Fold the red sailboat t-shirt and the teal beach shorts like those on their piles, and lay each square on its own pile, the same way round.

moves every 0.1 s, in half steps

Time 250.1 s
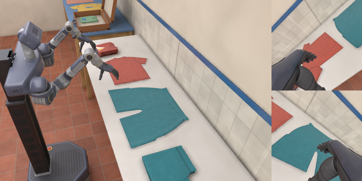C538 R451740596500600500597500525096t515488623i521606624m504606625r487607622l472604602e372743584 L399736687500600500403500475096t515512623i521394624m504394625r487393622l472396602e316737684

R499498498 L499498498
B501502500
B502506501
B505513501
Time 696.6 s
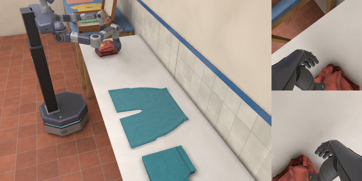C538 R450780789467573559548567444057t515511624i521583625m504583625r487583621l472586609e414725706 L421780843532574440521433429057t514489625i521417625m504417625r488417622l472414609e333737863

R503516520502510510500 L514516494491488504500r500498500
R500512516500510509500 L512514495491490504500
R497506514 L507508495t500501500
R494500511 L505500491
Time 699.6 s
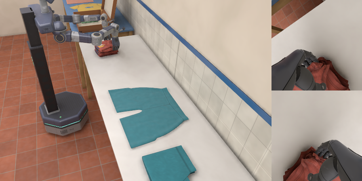C538 R446783802467571562540570441058t514510624i521582626m505583625r487585621l472587609e414726718 L429783833534572439528430434060t515491625i521416625m504415625r488415622l472413609e341736856

Ri500499500
Rm500501500
Ri500500499
hold
Rm499501500
R500500496i500501500 L496498500
R506498485i500501501 L493498510
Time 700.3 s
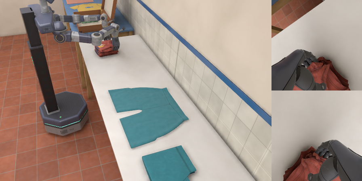C538 R446783802466571562540570441059t514510624i521583625m504585625r487585621l472587609e414726717 L429783834534571438527430434059t515491625i521415625m504418625r488415622l472413609e341736856

R510494476 L486496522
R512490473i500501500 L481492526m500498500
R511488472501498498500i500499500m500499500r500499500l501499500 L480490525501502498500t500499500i500501500m500498500r500501500l500501500
R506488467501494494500e501490473 L478488524505506498500
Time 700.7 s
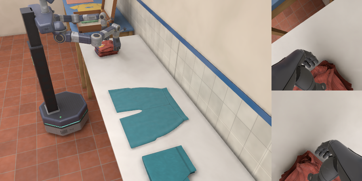C538 R449782796466571562541570442059t514510624i521584625m504584625r487585621l473586609e414726713 L425782839534571438526430434059t515491625i521416625m504417625r488415622l472414609e338737859

R503484465498490490500t501503500r500498500l500497500 L474484520509510496500m500501500r500506500l500506500
R499480463499488488500t501510500i500496500m500498500l500498500 L471480516510512494500t500492499i500505500m500503499r500507500l500507500
R494480460499486486500t500502500i500499500m500499500r500497500l500498500 L466480513511512492500t500500499i500501500m500501500r500504500l500503500
R492476460500486484500t500507500i500495500m500497500 L462476512513514493500t500493500i500505500m500503500r500499500l500498500e467494528
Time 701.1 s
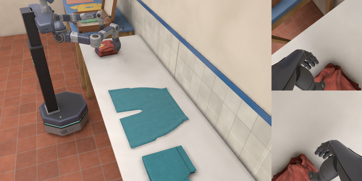C538 R449778787468575558553565446052t515515624i521581625m504583625r487582621l473584609e413723704 L419778843532575441517435426053t515487624i521419625m504419625r488421622l472419610e332737864

R489474460500484484500t500499500i500498500m500497500r500497500l500497500 L460474511513516493500t500499500i500502500r500499500l500499500e467488528
R487474461500484484500t500504500i500498500m500499500l500498500 L460474511514516491500t500493500i500504500m500501500
R486474463500484487500t500510499i500495500m500497500r500497500l500497500 L461474509514516491500t500499500m500502500r500502500l500502500
R488476467500484487500t500501500i500499500m500499500e490482463 L464476508513516493500t500494500i500503500
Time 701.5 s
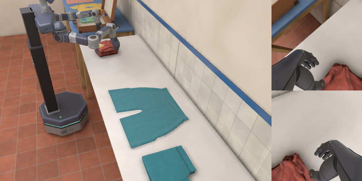C538 R447772779470578554567558453041t515522624i521576626m504580625r487579621l473580609e411721693 L410772845529579446503442418045t515482624i521423625m504421625r488421622l472419610e323735870

R490478468499484486500t500505499i500495499m500497499r500497500l500497500 L466478509513516493500t499500500m500503500r500503500l500502500
R489478469497484485500t500495500i500499500m500497500 L468478508512518495500t500496500i500503500m500501500
R490478472499482486500t500499500m500500501r500497500l500498500 L468478508512518495500t500491498i500506499m500503499r500503500l500503500
R490480472498482487500t500503500i500498500m500500501r500498500 L468478508512516495500t500499500i500501500m500501500
